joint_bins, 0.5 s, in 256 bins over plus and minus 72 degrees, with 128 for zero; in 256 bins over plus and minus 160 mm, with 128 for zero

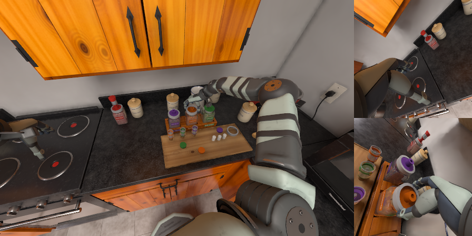R joints 122 48 27 72 13 -37 -85, 593 -361 148, 1 1 -100, 73 68 1, 65, tips 13 -1 104, 20 77 105, 5 77 105, -9 36 46. L joints 170 35 31 119 48 -16 -18, 472 230 351, 0 0 -100, -100 0 0, 81, tips 13 10 103, 18 -89 104, 3 -89 105, -11 -90 102. Torso joints 825. Base. Camera 127 -35 668, 62 -29 -73, -43 -90 0

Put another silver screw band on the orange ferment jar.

136 130 138 158 163 194 194 160 127 127 129 128 128 128 128 128 128 128 128 128 128 128 128 128 128 128 128 255 128 128 128 128 128 128 128 128 128 128 128 128 128 128 128 128
